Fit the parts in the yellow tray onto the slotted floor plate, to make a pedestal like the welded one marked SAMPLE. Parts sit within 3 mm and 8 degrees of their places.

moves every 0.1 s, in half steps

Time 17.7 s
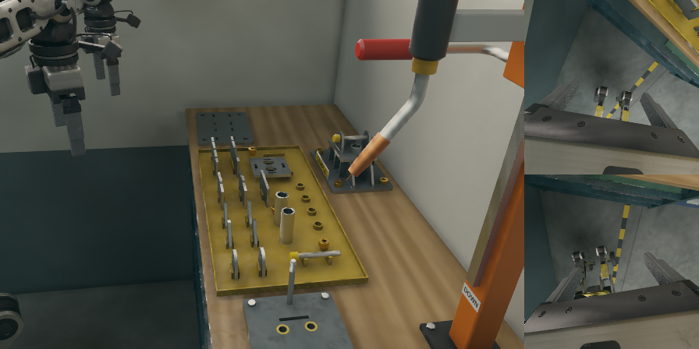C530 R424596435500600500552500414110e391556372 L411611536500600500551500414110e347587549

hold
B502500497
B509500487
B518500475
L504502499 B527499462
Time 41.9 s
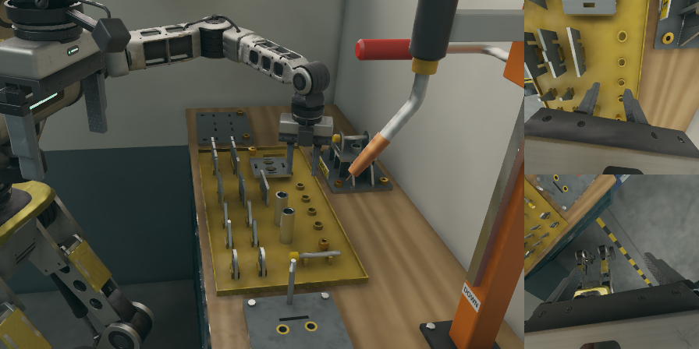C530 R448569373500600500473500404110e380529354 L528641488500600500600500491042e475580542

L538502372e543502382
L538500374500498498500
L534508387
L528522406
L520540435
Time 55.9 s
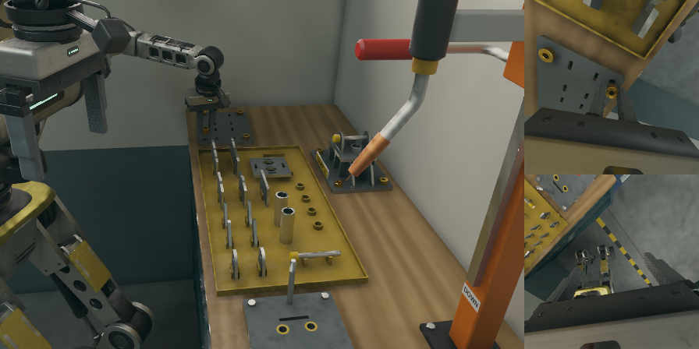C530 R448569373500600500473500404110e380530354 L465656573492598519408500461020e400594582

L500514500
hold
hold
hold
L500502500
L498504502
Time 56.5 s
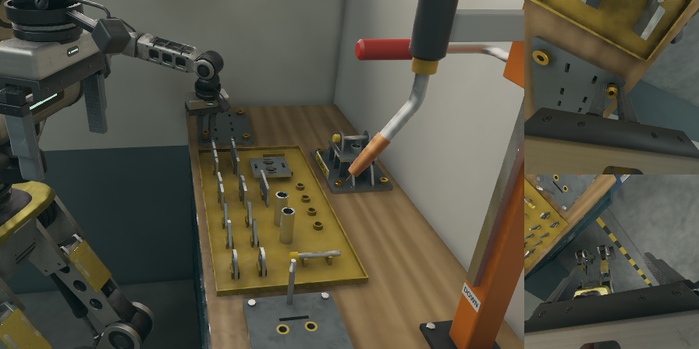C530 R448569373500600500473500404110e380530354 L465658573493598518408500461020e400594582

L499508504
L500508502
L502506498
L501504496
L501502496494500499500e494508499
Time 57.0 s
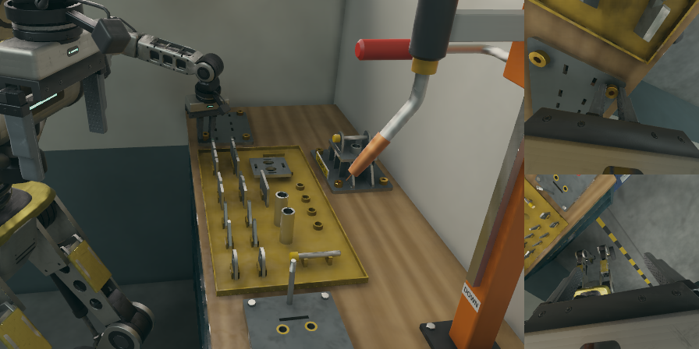C530 R448569373500600500473500404110e380530354 L465660573493598518408500461020e401594583

L500504500485500494500e479518495
L500506502479500491500
L500506502476500489500
L500504502481500490500
L500506502
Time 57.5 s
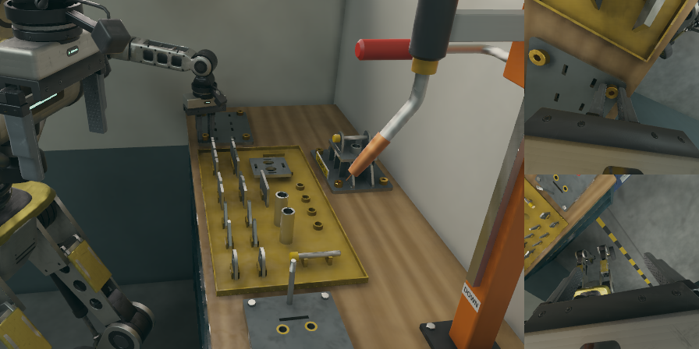C530 R448569373500600500473500404110e380530354 L465661574500600500408500461020e394598581

L500506500498500500500
L500504500
hold
hold
L500500500500500500515
L500500500500500500509
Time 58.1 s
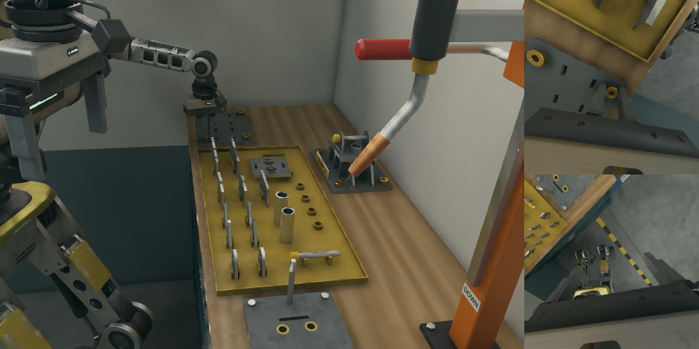C530 R448569373500600500473500404110e380530354 L465662574500600500408500461021e394598581

hold
hold
L500494500
L500476500
L503452494500502500500
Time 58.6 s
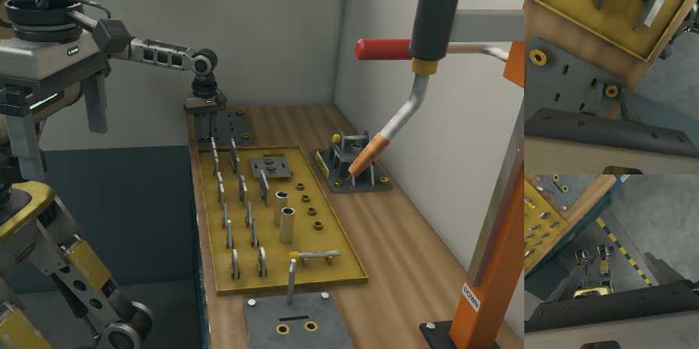C530 R448569373500600500473500404110e380530354 L465661574500600500408500461029e393597581

L512426480500506500500e512498502
L525420459500510500500e533498506
L544442432500518500500
L559470410500522500500
L567488395500522500500
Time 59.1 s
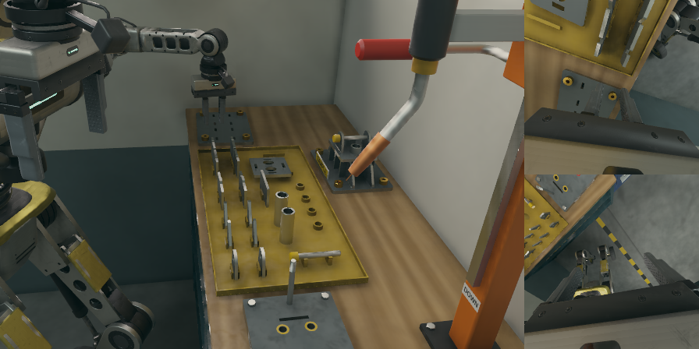C530 R448569373500600500473500404110e380529354 L474644560500600501404501473029e406594583

L565498393498518500500
L557502406498512500500
L543500430
L525500459
L512504480
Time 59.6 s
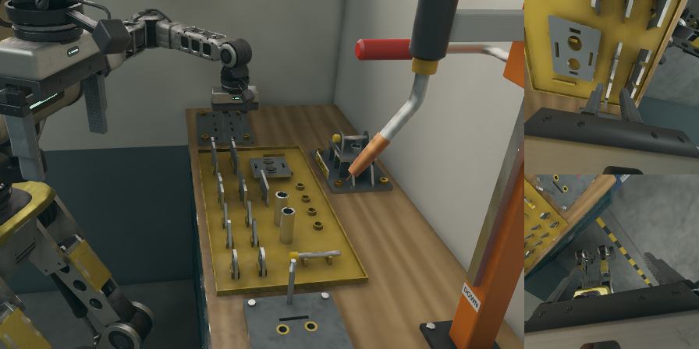C530 R448569373500600500473500404110e380529354 L487643538500600500402500483029e429588580

L505510493
L502512498
L500508500
hold
hold
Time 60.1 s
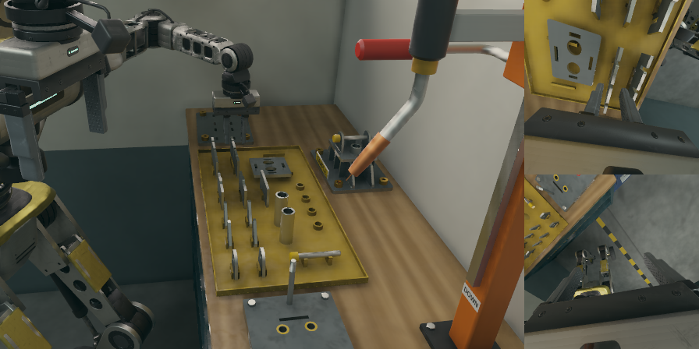C530 R448569373500600500473500404110e380529354 L488645537500600500402500482029e430587580

L500510502
L500524502
L500542500
L500554500
L500546500
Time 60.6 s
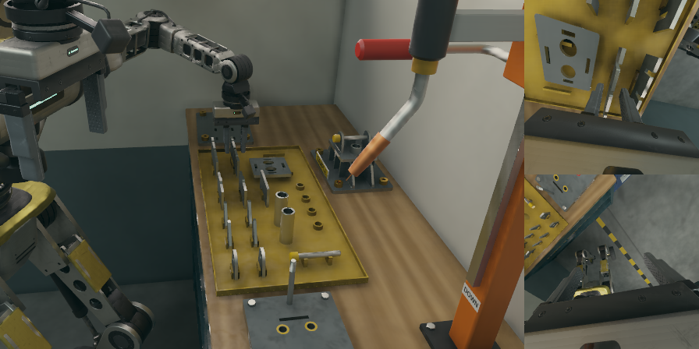C530 R448569373500600500473500404110e380529354 L488652537500600500402500482029e431588580

L500530500
L500514500
hold
L500500500
hold
L500500500500500500470
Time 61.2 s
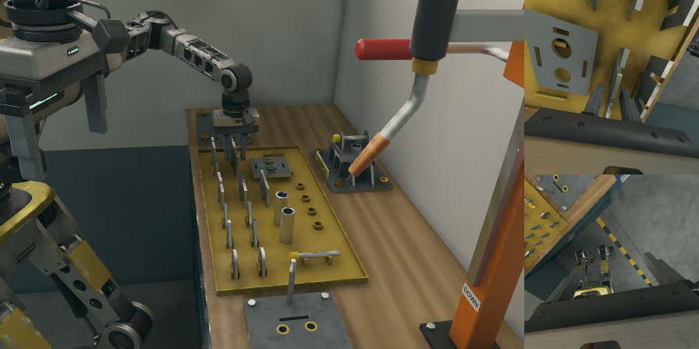C530 R448569373500600500473500404110e380529354 L488658537500600500402500482029e431588580

hold
hold
hold
L500498500
L500484500
L500468502
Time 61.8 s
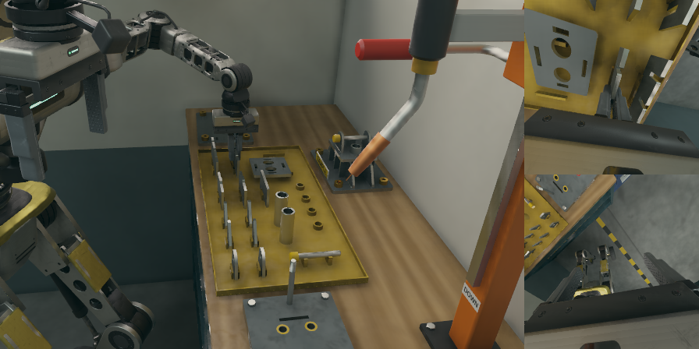C530 R448569373500600500473500404110e380529354 L488658537500600500402500482006e431588580

L501460508
L498464518500502500500
L495478543
L495492571e455516508
L492498598500502500500e443520511
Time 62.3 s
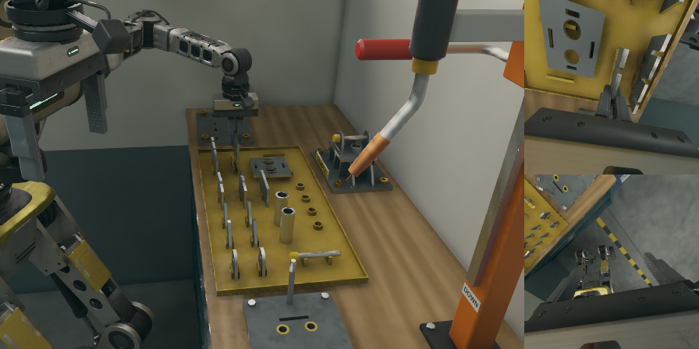C530 R448569373500600500473500404110e380529354 L487650547500600500401500483006e424589582

L491498616e446520507
L488498625500502500500
L490500626500502500500
L490500626502502500500
L489498620502502500500
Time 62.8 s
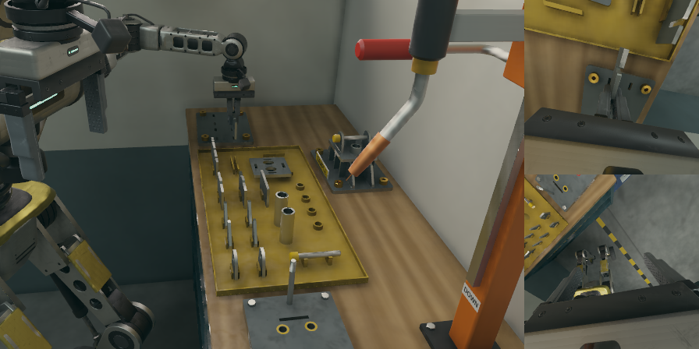C530 R448569373500600500473500404110e380529354 L484650580500600499401500486006e412592583

L491496602e498502500
L494498577e504506499
L498504547
L501510522
L501514508
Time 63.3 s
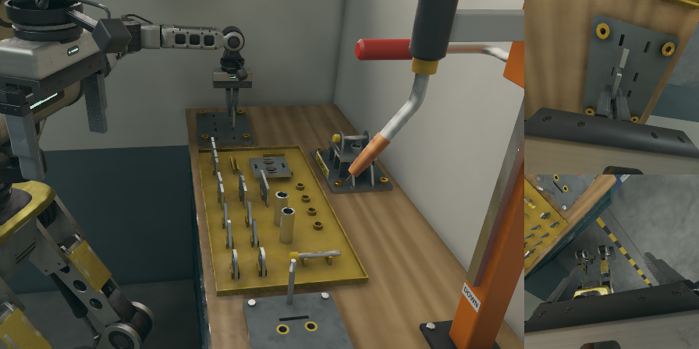C530 R448569373500600500473500404110e380529354 L482652598500600499401500486006e412593583

L500516502
L500510500
hold
hold
L500498498
L500502500
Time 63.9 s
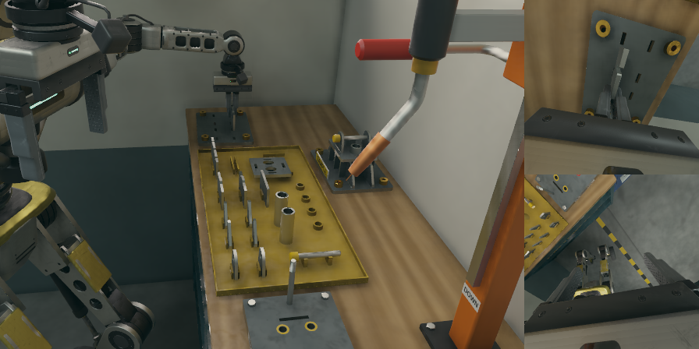C530 R448569373500600500473500404110e380529354 L482654598500600499401500486006e412593583

L498504500
L500504500
L500504500
L500506500
L500506500
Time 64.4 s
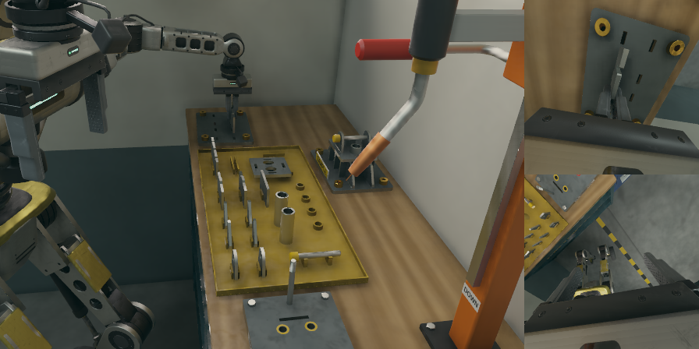C530 R448569373500600500473500404110e380529354 L482656599500600499401500486006e412593583

hold
L502498500
L504498499
hold
L502502500
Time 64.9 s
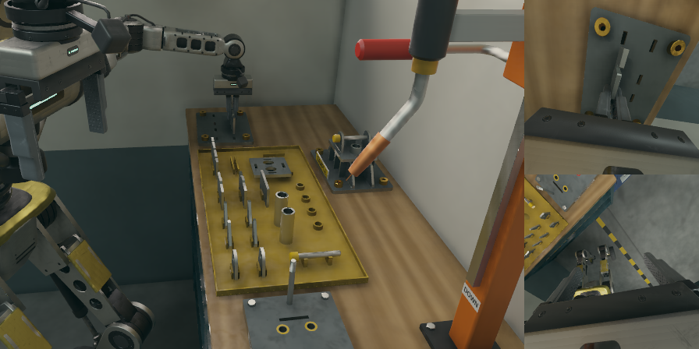C530 R448569373500600500473500404110e380529354 L483657599499600499401499486006e413592583

L500504500
L500506500
L500506500
L500504500
hold
hold
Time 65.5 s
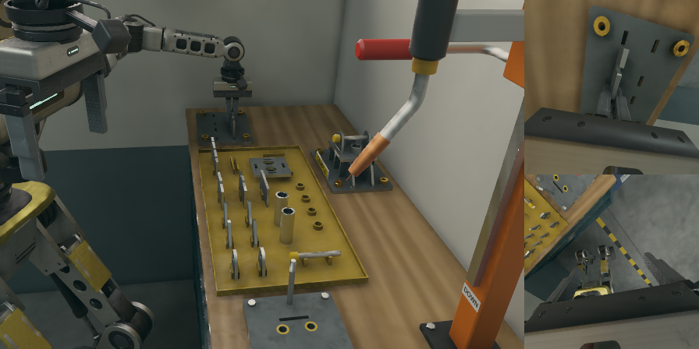C530 R448569373500600500473500404110e380529354 L482658599500600500401500486006e413592583

L500500500500500500524
hold
hold
hold
L500490500
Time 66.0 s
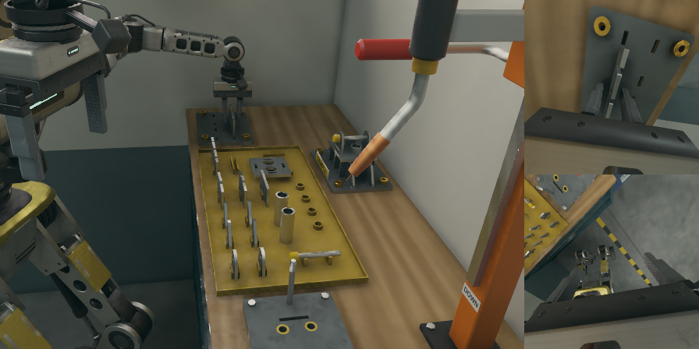C530 R448569373500600500473500404110e380529354 L483658599500600500401500486030e413592583

L500472500
L500448498
L499424496
L498428482
L495456458e488508500
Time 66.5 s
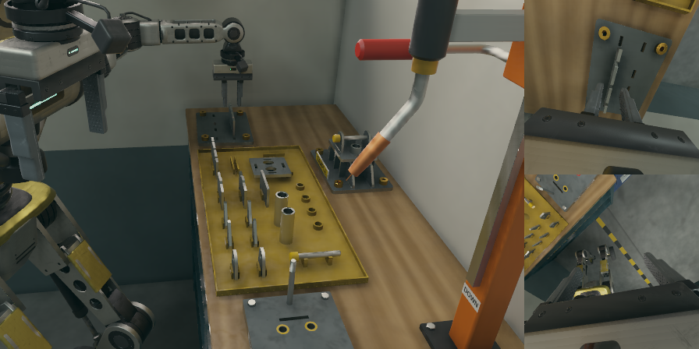C530 R448569373500600500473500404110e380529354 L482644597500600500401500486030e411592583

L491482427e486510500
L489494397500498500500e486506500
L486500375500496500500e490506499
L483502365
L483502363498498502500
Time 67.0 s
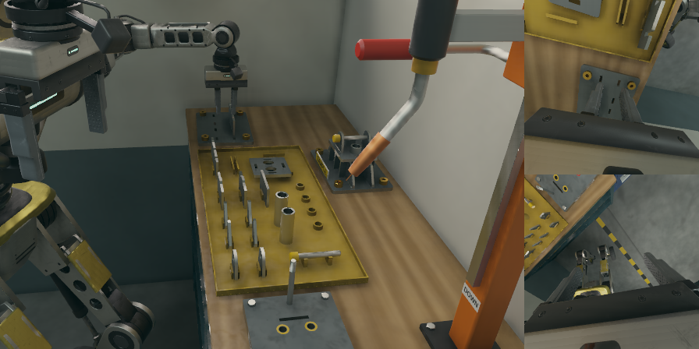C530 R448569373500600500473500404110e380529354 L479641569501600501401501484030e408594583

L485500363498498502500
L486500371498498500500
L486502389e546494496
L490504419
L496508450
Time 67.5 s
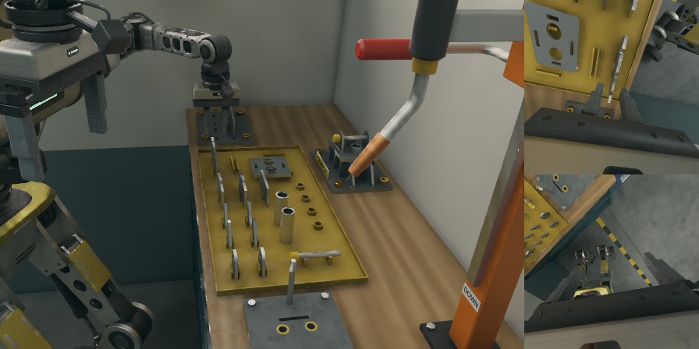C530 R448569373500600500473500404110e380530354 L475642538500600501401501483030e419591583

L497514474
L499520492
L500518498
L500510500
hold
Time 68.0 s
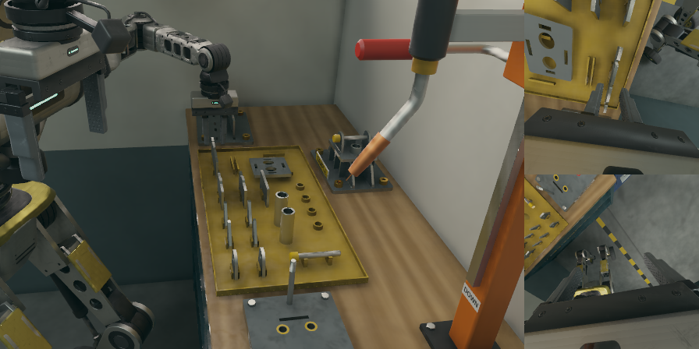C530 R448569373500600500473500404110e380530354 L475645535500600500401500483030e421590582

hold
L500510500
L500524500
L500542502
L502554502
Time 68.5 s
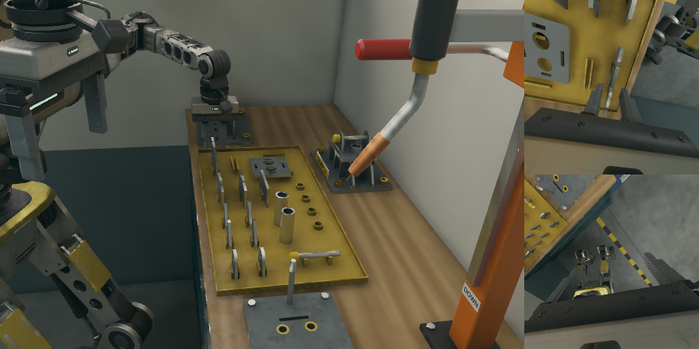C530 R448569373500600500473500404110e380530354 L475651535500600500401500483030e421590582

L500546500
L500530500
L500514500
hold
hold
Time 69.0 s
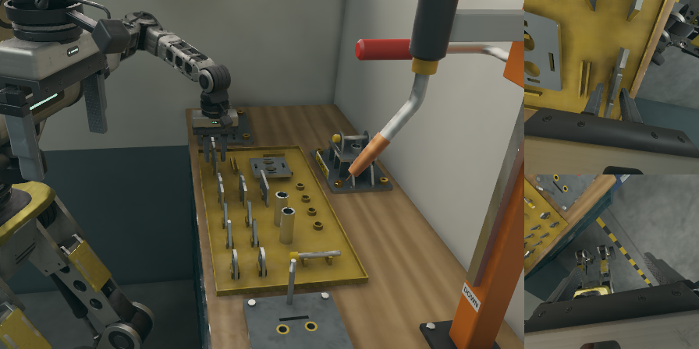C530 R448569373500600500473500404110e380530354 L475658535500600500401500483030e422589582

L500500500500500500470
hold
hold
hold
L500496500
L500482500
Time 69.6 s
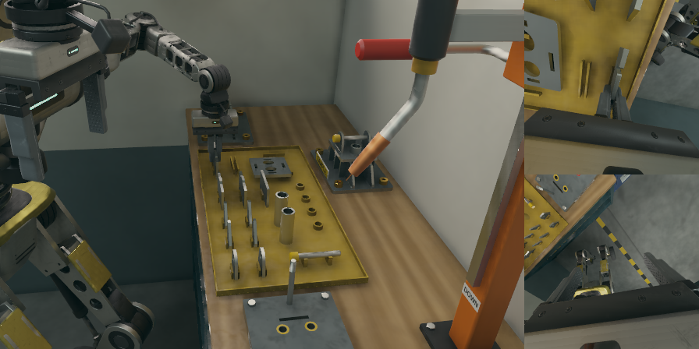C530 R448569373500600500473500404110e380530354 L475658535500600500401500483006e422589582

L500466500
L499454506
L499452520
L498470545e460512505
L495490571500502500500e444516505
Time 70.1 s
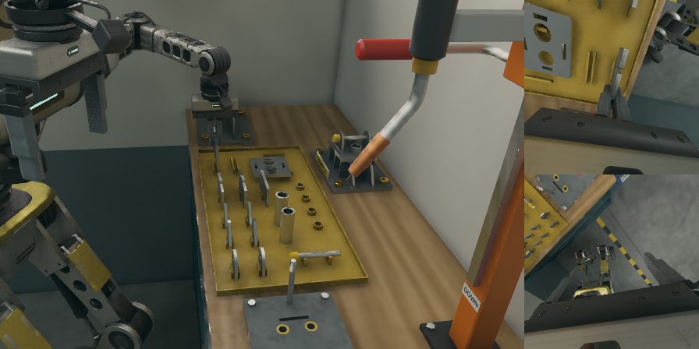C530 R448569373500600500473500404110e380530354 L475648540500600500401500483006e416591583

L493498600e434516502
L491498618500502500500e437518498
L490498624e443512497
L490498626502502500500e457510495
L490498626502502500500
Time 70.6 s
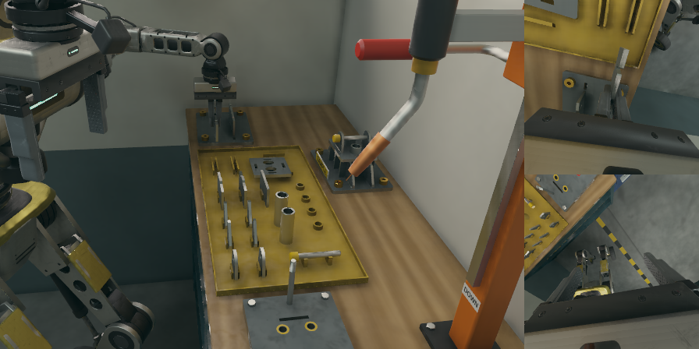C530 R448569373500600500473500404110e380529354 L472648567500600499401500485006e401595582

L491498622
L493498604502502500500
L494500579e504500501
L498510549e506502501
L499522524e502504500
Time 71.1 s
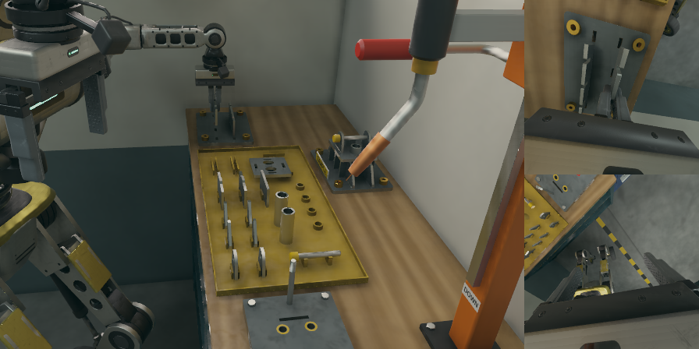C530 R448569373500600500473500404110e380530354 L470649596500600499401500486006e399594582

L501524510
L500522502
L502512500
hold
hold
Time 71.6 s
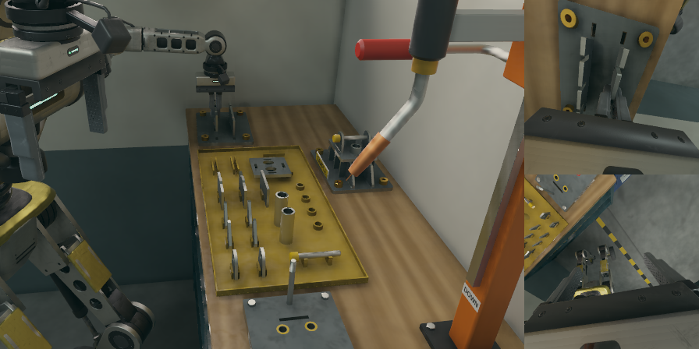C530 R448569373500600500473500404110e380529354 L470654597500600500401500486006e400595582

hold
L500500498
L502504500
L502508500
L500508500
L498506500
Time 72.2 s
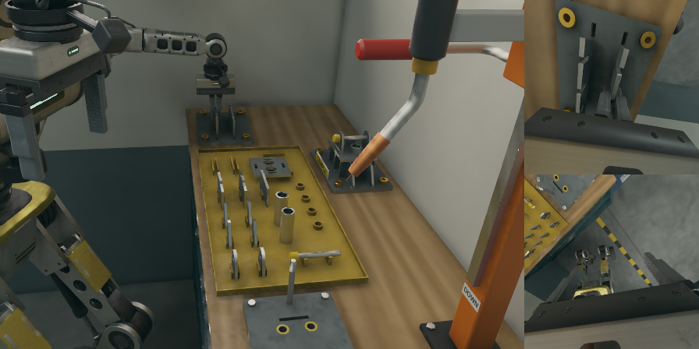C530 R448569373500600500473500404110e380529354 L470656597500600500401500486006e400595582

L498502500
L496500499
hold
hold
L502502500
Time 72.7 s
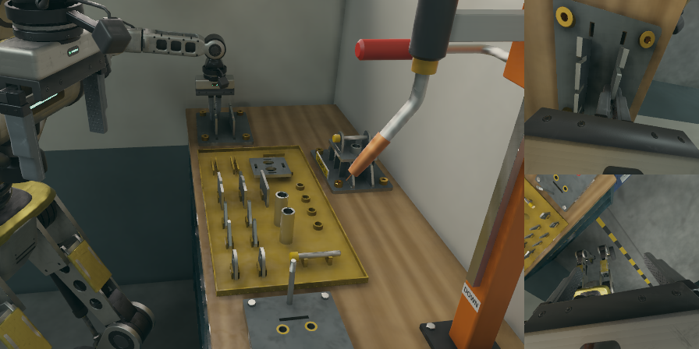C530 R448569373500600500473500404110e380529354 L470657597500600500401500486006e399595582

L502506502
L502506500
L500504500
L500502500
hold
hold
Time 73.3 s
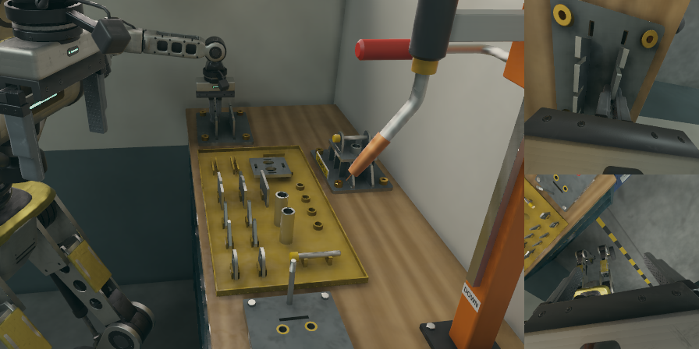C530 R448569373500600500473500404110e380529354 L470659597500600500401500486006e400595582

L500500500500500500524
hold
hold
hold
L500492500
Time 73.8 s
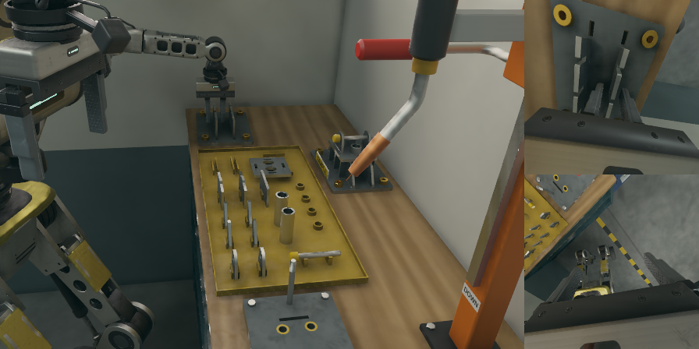C530 R448569373500600500473500404110e380529354 L470658597500600500401500486030e400595582

L500474500
L500452498
L500434498e500502500
L502438488
L510462468
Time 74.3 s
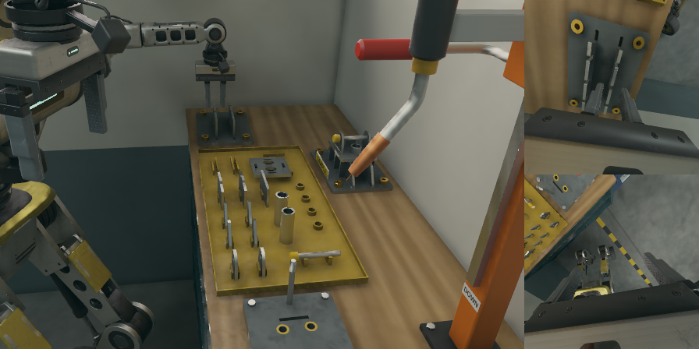C530 R448569373500600500473500404110e380530354 L471645595500600500401500486030e399594582

L518486439
L525496410500498500500
L528500390
L527500378e539494503
L526500374498498500500e549496502
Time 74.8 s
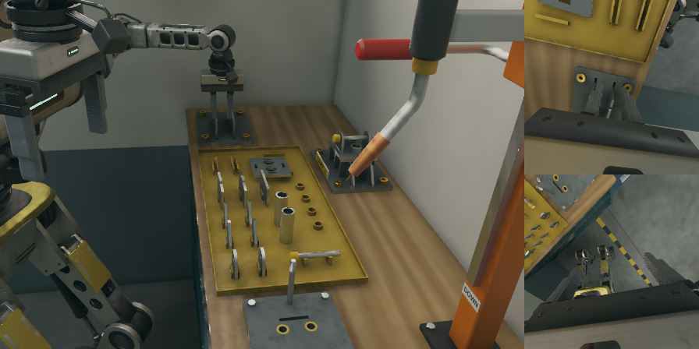C530 R448569373500600500473500404110e380530354 L477644567500600500401500485030e406593583

L524500372e564492498
L520500372498498500500e570482497
L514500371e579482490
L510500370500498500500
L508498370500498500500
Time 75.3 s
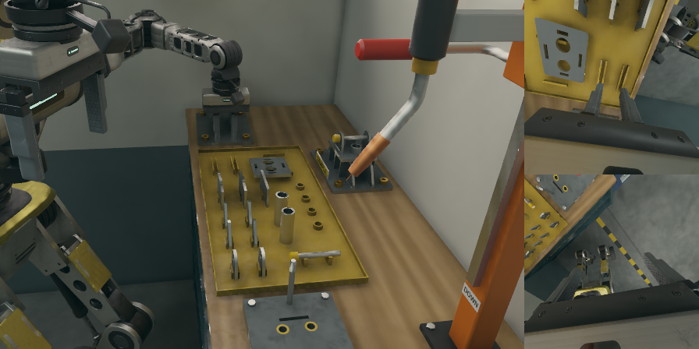C530 R448569373500600500473500404110e380529354 L482644532500600501401500483030e426588581

L504500370
L500500371
L499500383498498500500
L498500404e580478447
L497500430
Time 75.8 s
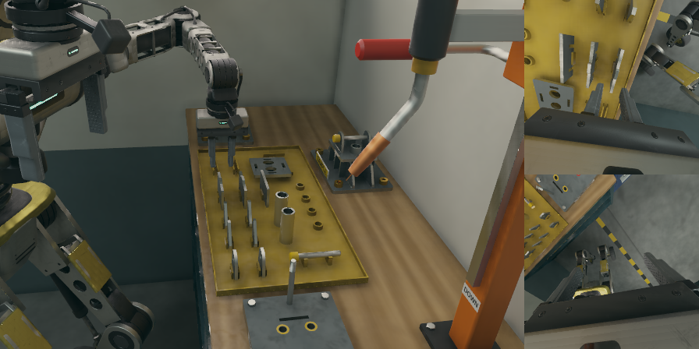C530 R448569373500600500473500404110e380530354 L481644501500600501402500483030e453582569

L499500462
L500506484
L501512496
L502512500
hold
